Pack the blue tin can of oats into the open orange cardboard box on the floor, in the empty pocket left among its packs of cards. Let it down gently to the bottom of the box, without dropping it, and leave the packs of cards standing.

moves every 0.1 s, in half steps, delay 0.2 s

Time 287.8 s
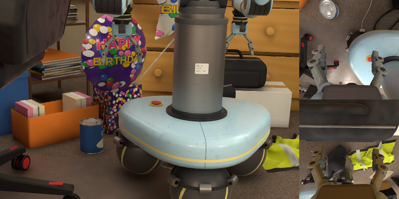C516 R600598780500600500600500501104e601534700 L478586668500600499600500501104e474524589

hold
L496512508502496499500
L489530518506492500500
L479556532510486499500
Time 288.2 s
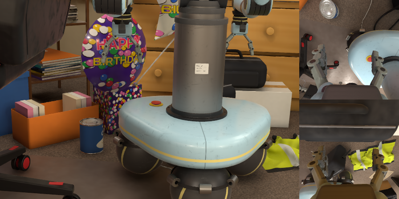C516 R600598780500600500600500501104e601534700 L478586668500600499600500501104e474524589

L473576545513480500500
L465590554515476501500
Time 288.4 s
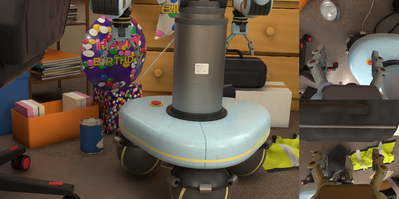C516 R600598780499600500600501501104e601534700 L477590670500600502600500504104e472525590

L464594556518474503500
L458596552518472504500
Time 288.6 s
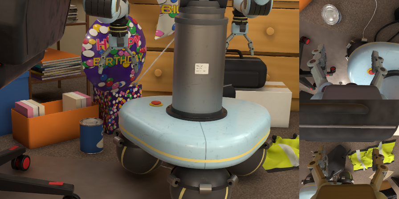C516 R600598780499600500600501501104e601534700 L474599675499600506599500512104e468527593

L454596547518472504500
L451596542519472506500
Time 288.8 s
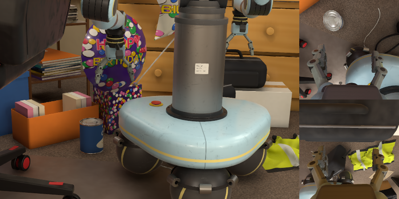C516 R600598780499600500600501501104e601534700 L470609681498599512598500521104e466530598

L448596534519474506500
L445596525520474508500
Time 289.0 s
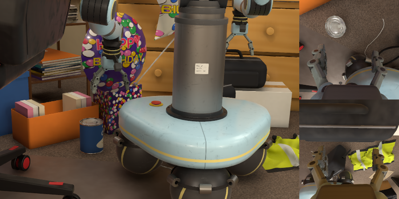C516 R600598780499600500600501501104e601534700 L465619686495598518595500531104e464532602

L442594515518474509500
L448578507516478509500
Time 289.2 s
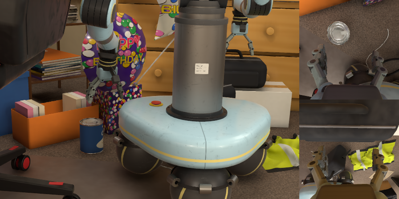C516 R600598780499600500600501501104e601534700 L460629689491597523592500539104e464535606

L458558501513484506500
L474536498508490504500
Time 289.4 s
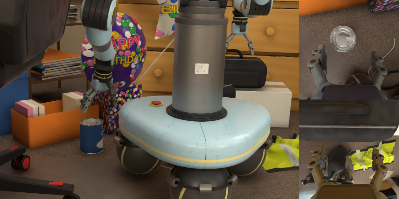C516 R600598780499600500600501501104e601534700 L454639691485595528588500548104e464537610

hold
L498502501501498502500
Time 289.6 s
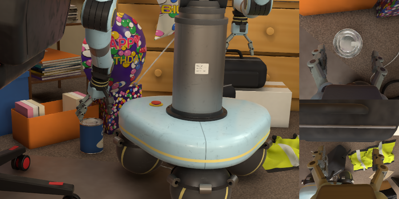C516 R600598780499600500600501501104e601534700 L450644690482593531586499552104e464539613

hold
hold
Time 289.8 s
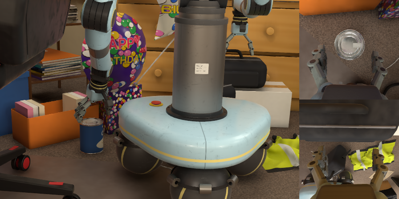C516 R600598780499600500600501501104e601534700 L449645691481593531585499553104e463539614

L500504500
L498520507497500499500
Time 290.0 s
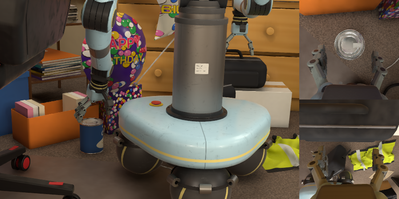C516 R600598780499600500600501501104e601534700 L449645691481593531585500553104e464539614

L494538515495500497500
L492548520492500496500
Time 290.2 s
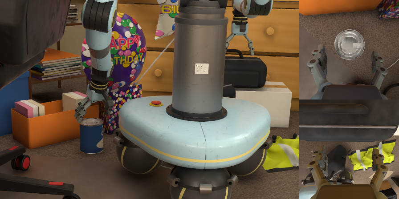C516 R600598780499600500600501501104e601534700 L449646691481593531585500553104e464540614

L489548516492500496500
L492540513
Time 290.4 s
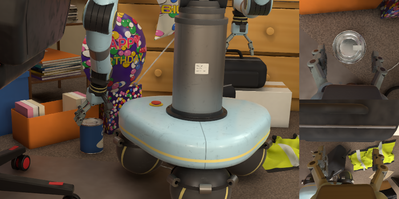C516 R600598780499600500600501501104e601534700 L449651692482594529585500553104e464541618

L494528508497500499500
L497514505
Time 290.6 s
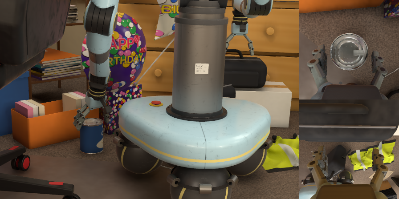C516 R600598780499600500600501501104e601534700 L447656694483595527585500553104e464543624

hold
hold
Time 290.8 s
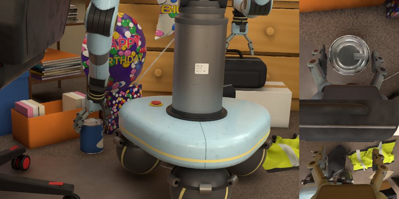C516 R600598780499600500600501501104e601534700 L447658695483595526585500553104e464545627

L500498500499500498474
hold
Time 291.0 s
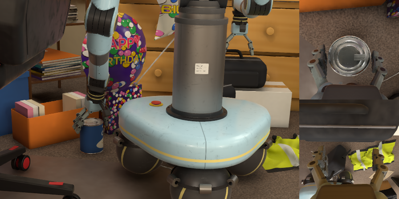C516 R600598780499600500600501501104e601534700 L447658695483595526585500553104e464545628

L500500500500500500500
hold
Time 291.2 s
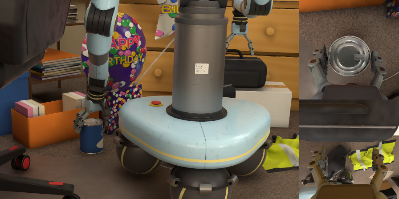C516 R600598780499600500600501501104e601534700 L447658695484595526585500553097e464545628

hold
hold
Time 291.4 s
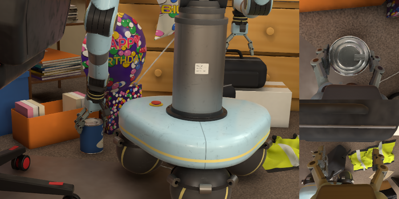C516 R600598780499600500600501501104e601534700 L447658695484595526585500553090e464545628

R498494501 L500498500
R499484503e500484500 L499488503e501490502
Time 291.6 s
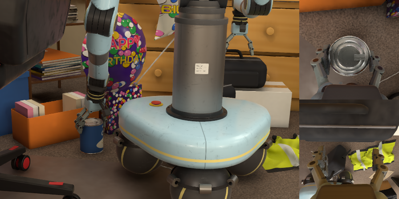C516 R600598780499600500600501501104e601534700 L447658695484595526585500553089e464545628

R499468503502500499500e500466500 L500474506e501476502
R501454504e501448502 L499454511e502462499
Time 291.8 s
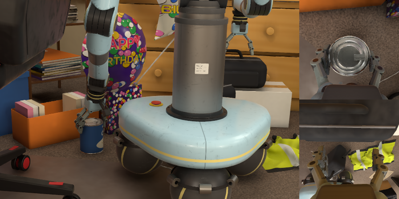C516 R600597780499600500600501501104e601534700 L447658695484595526585500553089e464545628

R500448500e500444500 L501440504502500499500e498454488
R500442500e500442500 L500436500e497452480
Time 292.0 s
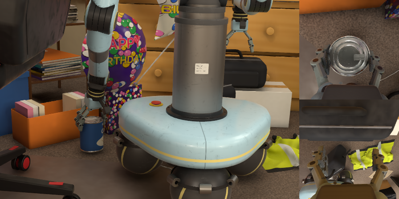C516 R600593781500600501600500501104e601531700 L447655696484595526585500553089e464543628

R500448500e500444500 L500444500e498454488
R500456500e501444502 L500452500e501458496
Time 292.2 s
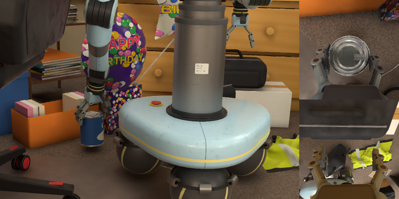C516 R600587781500600501600500501104e601525700 L447649696484595527585499553089e464538628

R500458500e500444500 L500454500e501458496
R500456500e500444500 L500452500e501458496
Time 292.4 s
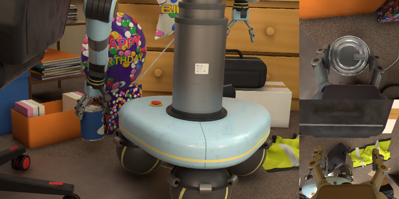C516 R600582781500600501600500501104e601519700 L447644696484595527585499553089e464534626

R499456498e500444500 L499454498e500458494
R499456498e500444500 L499454498e500458494
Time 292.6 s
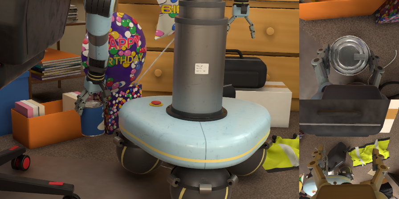C516 R600578781500600501600500501104e601513701 L447639697484595527585499553089e464529626

R499458498e500444500 L499454498e501458496
R499462498e501442502 L501454497e501458496
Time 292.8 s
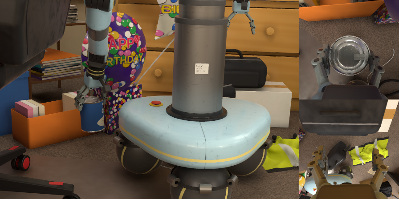C516 R600573781500600501600500501104e601508701 L447635696484595527585499553089e464525626

R498460501e501440502 L501454497e503458497
R500458500e501440504 L501454497e501456497
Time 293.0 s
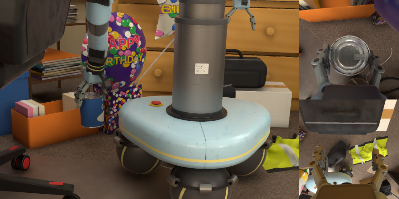C516 R600569780500600501600500501104e601502701 L447630696484595527585499553089e464521626

R499458498e501440502 L499454498e501456496
R499464498e501438504 L501458496498500501500e502458499
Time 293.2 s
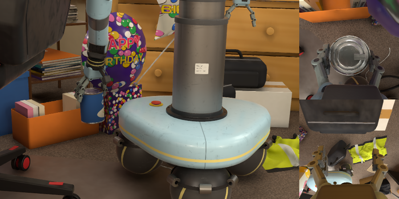C516 R600565781500600501600500501104e601496701 L447626696484595527585500553089e464516625

R499474496498500501500e501438508 L500468494e504460505
Re500458506 L500482494e503478508
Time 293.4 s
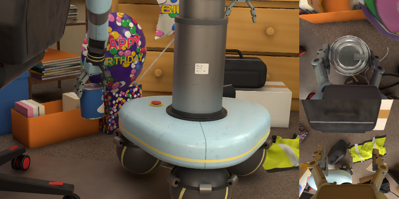C516 R600561780500600501600500501104e601489701 L447621696484595527585499553089e464512625

hold
hold
